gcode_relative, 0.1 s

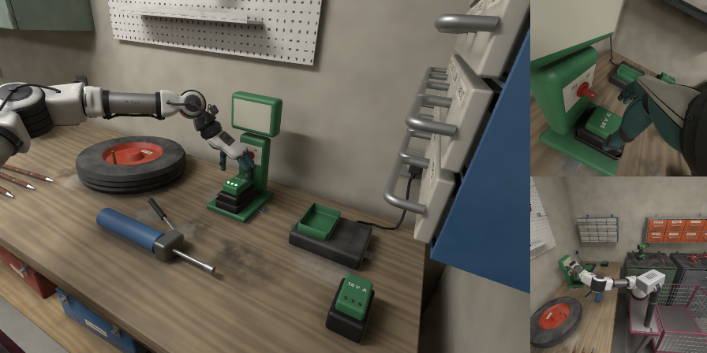R 965 -232 135, 21 -1 -98, 5 -100 2, 86, tips 15 -5 124, 21 96 126, 4 96 125, -13 95 122. Camera 278 -669 549, 79 39 -47, 48 -88 7

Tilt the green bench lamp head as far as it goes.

G91 G1 X-5.0 Y0.8 Z13.7 A-2.0 B0.5 C3.3 S83.9
M100 (thumb) 0.9 1.1 -0.3
